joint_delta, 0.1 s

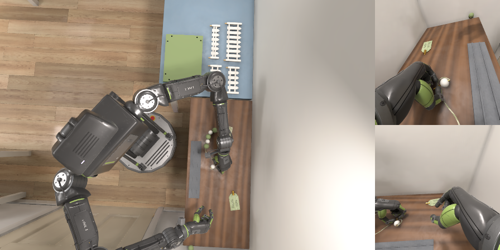R joints 111 20 -138 88 70 6 92, 568 29 165, -11 63 -76, 94 32 13, 12, tips 15 28 124, 15 66 126, 6 43 74, -10 41 66, -21 39 59. L joints 65 62 -89 99 79 -30 22, 487 225 6, -12 -30 -95, -94 34 1, 5, tips 18 -33 107, 18 -61 108, 6 -43 74, -10 -40 66, -22 -40 59. Torso joints 405. Base. Camera 305 185 1263, -7 8 -99, 75 66 0

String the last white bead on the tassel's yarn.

R500500500500500500500501t500500500i500500500m500500500l500501499 L496498499495500504497499t500500500i500500500m500500500r500500500l500500500 B500500500
